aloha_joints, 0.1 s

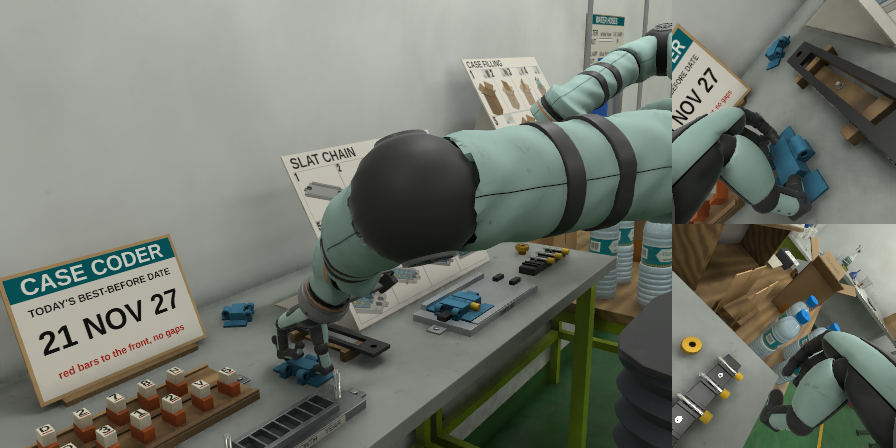R joints 104 70 -96 127 138 -135 -144, 393 -273 133, 0 0 -100, 0 -100 0, 11, tips 15 23 90, 14 56 92, 5 36 62. L joints 61 84 -76 112 57 -54 85, 504 344 5, 0 0 -100, -100 -7 0, 23, tips 13 -15 91, 14 -64 91, 5 -37 59. Torso joints 237. Base. Camera -29 846 395, 65 -71 -25, -74 -67 -5
[1.068, 1.458, -1.326, 1.958, 0.998, -0.936, 1.490, 0.28, 0.013, -0.015, 0.091, 0.014, -0.064, 0.091, 0.005, -0.037, 0.059, 1.815, 1.221, -1.683, 2.225, 2.409, -2.348, -2.510, 0.13, 0.015, 0.023, 0.090, 0.014, 0.056, 0.092, 0.005, 0.036, 0.062, 0.237, 0.000, 0.000, 0.000]

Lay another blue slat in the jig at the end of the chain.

[1.067, 1.457, -1.326, 1.957, 0.996, -0.935, 1.490, 0.10, 0.014, -0.031, 0.086, 0.016, -0.047, 0.085, 0.005, -0.037, 0.057, 1.816, 1.220, -1.684, 2.224, 2.410, -2.348, -2.510, 0.13, 0.014, 0.023, 0.090, 0.015, 0.055, 0.092, 0.005, 0.036, 0.062, 0.237, 0.000, 0.000, 0.000]
